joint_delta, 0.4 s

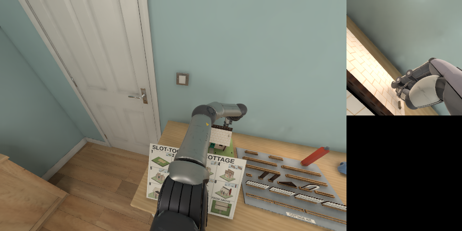R joints -9 98 39 54 -92 55 123, -125 -711 147, 1 20 -98, -2 -98 -20, 0, tips 13 40 99, 22 42 106, 4 38 104, -8 35 51. Torso joints 830. Base. Head -75 40. Camera 71 -85 713, 20 -74 -64, -96 -27 0

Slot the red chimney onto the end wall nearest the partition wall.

R499505499502498504502500t496496501i500501500m500503502r500500501 B500500500 E501500
